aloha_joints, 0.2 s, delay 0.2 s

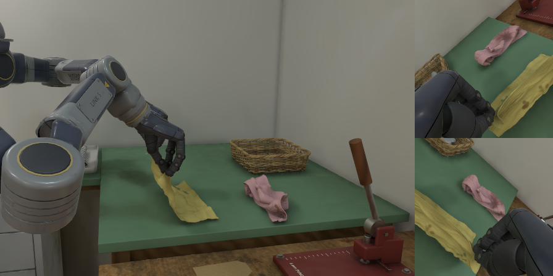R joints 25 67 -74 106 38 -83 55, 499 -3 137, 6 9 -99, 96 28 9, 0, tips 16 43 123, 22 52 126, 3 47 126, -13 47 122, -27 49 109. L joints 65 84 -90 118 55 -62 54, 484 198 136, 7 -8 -99, -99 11 -8, 0, tips 17 -43 121, 22 -49 125, 5 -44 124, -13 -46 121, -28 -49 109. Torso joints 525. Base. Camera 441 -828 385, 17 96 -21, 98 -17 2
[1.137, 1.474, -1.566, 2.051, 0.964, -1.086, 0.947, 0.00, 0.017, -0.043, 0.121, 0.022, -0.049, 0.125, 0.005, -0.044, 0.124, -0.013, -0.046, 0.121, -0.028, -0.049, 0.109, 0.432, 1.168, -1.298, 1.845, 0.657, -1.448, 0.967, 0.00, 0.016, 0.043, 0.123, 0.022, 0.052, 0.126, 0.003, 0.047, 0.126, -0.013, 0.047, 0.122, -0.027, 0.049, 0.109, 0.525, 0.000, 0.000, 0.000]

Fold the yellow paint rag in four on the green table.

[1.173, 1.449, -1.606, 2.113, 0.913, -1.093, 0.979, 0.00, 0.020, -0.071, 0.105, 0.018, -0.026, 0.113, 0.005, -0.036, 0.119, -0.013, -0.047, 0.121, -0.028, -0.050, 0.109, 0.450, 1.136, -1.334, 1.898, 0.629, -1.468, 0.998, 0.00, 0.020, 0.077, 0.104, 0.018, 0.028, 0.114, 0.005, 0.036, 0.118, -0.013, 0.048, 0.122, -0.028, 0.049, 0.110, 0.525, 0.000, 0.000, 0.000]
